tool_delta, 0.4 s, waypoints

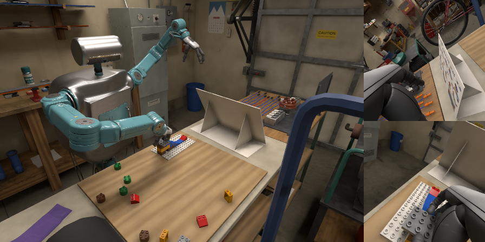R -99 582 904, -23 96 18, 65 1 76, 26, tips 18 20 106, 16 77 108, 6 45 63. L 66 250 1311, 0 100 0, -88 0 47, 96, tips 15 12 123, 21 -106 124, 4 -106 125. Base. Camera 657, 0 45 89, 100 -1 0

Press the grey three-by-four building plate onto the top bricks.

R501500500500500500505t500496502i500504503m500500500 L499499500 B500500500
